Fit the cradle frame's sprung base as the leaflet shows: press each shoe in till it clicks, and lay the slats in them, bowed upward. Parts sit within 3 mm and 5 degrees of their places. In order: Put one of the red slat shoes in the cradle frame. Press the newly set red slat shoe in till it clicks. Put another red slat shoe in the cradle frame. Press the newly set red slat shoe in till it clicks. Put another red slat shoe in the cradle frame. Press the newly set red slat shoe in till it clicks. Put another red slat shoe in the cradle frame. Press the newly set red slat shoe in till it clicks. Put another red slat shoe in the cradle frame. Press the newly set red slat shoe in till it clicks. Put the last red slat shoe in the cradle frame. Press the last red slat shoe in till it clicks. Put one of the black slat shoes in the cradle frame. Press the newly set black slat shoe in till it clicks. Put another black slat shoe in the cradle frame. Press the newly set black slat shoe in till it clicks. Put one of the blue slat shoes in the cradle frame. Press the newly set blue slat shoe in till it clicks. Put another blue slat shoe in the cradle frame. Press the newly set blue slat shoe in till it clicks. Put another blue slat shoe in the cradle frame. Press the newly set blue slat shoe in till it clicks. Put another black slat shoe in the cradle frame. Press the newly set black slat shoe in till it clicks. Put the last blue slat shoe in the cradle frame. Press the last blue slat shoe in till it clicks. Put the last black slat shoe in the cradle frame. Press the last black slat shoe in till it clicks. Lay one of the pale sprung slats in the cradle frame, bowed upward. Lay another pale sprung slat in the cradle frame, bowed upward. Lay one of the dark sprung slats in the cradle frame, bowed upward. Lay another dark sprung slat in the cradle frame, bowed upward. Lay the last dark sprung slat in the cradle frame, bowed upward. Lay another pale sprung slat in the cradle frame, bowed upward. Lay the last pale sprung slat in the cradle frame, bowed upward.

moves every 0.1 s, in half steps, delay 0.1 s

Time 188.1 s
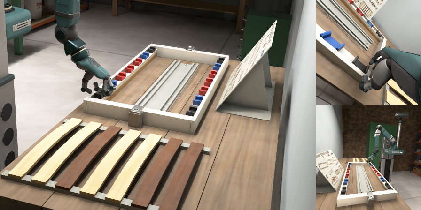C523 R458648604498600498596501471026t516517607i517572608m507543573e428506611

R478488538504498495500t501504500
R476510542t500505500
R487530527503498499500
R498536510
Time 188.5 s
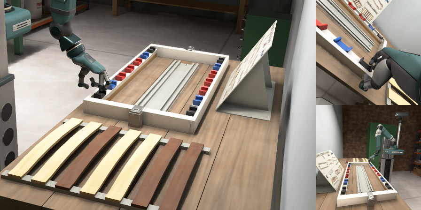C523 R454649611500600500596500472022t516521607i517572608m507544574e430508614

R500534504
R499528502
R496528503
R496530503m499500501
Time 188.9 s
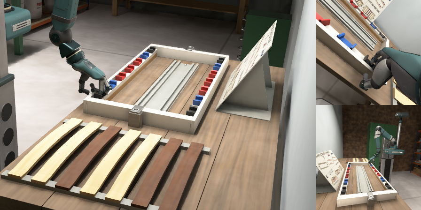C523 R455653611502600500596498472021t516522607i517571604m507544574e433513613

Ri499502505
Ri499502506
Ri499503508
hold
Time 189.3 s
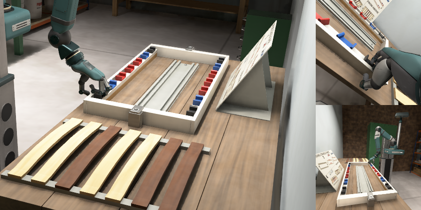C523 R455653611504600500596496471020t516522607i517571604m506543574e434514613

Ri498503509
Ri498504509
R495518502i498505509
R494504504i498506509
R495482502i498506509
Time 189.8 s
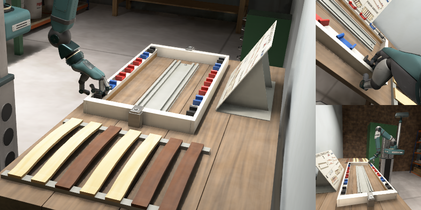C523 R455652611503600500596497471020t516522607i517571607m506544574e433513613

R496454503i498506507
R500440500i499504503
R498442499i501498496
R498464499i501496494
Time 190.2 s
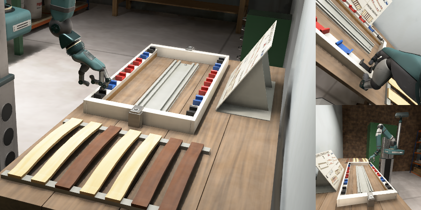C523 R454642611500600500596500472023t516522607i515576613m506544574e424501616

hold
hold
R500500500
R500498500i500500499
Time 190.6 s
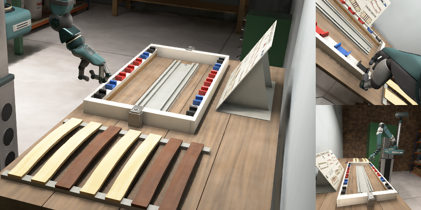C523 R454640611500600500596500472021t516522607i516572608m506544574e422499616

hold
Rt501499501i500501502
Rt501495508i498508510
Rt501483516i498520517
Rt501473516i499526514
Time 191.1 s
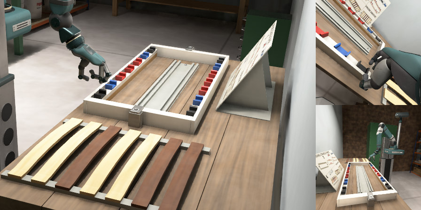C523 R454640611500600500596500472026t517519611i515577615m506544574e422499617

Rt498471508i501521506
Rt499482501i501511499
Rt498492498i501505498
Rt499497499
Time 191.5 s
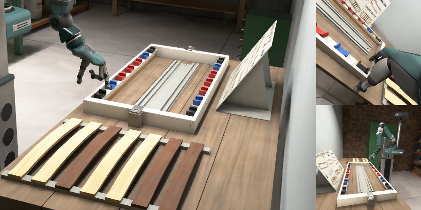C523 R454640611500600500596500472068t516490624i515601625m506544574e422499617

hold
hold
R508496484t500517501i500491500
R518492467496502500500i500489500
R532486442495504502500t500515501
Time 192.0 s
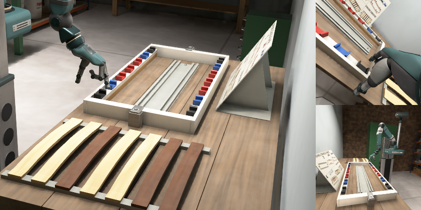C523 R455640609500600499596500471059t515496624i516596626m506544574e421499615

R541480422492504503500t500513500i500491499
R548476408489504504500t500507500i500489500
R549474401489504504500t500507500i500494500
R549474401489502504500t500504500i500495500
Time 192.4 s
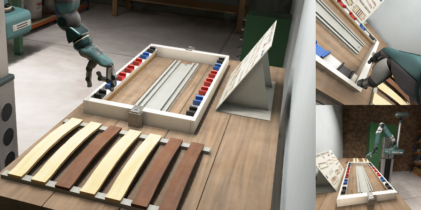C523 R464636593498600494595500469038t515510624i516583625m506544574e417497610

R549476401488500503500t500504500i500497500m500500499
R549480401488500503500t500502500m501500500
R550486400489500504500t500503500i500496500m500500499
R550494400489498504500t500499500i499500500m500500501
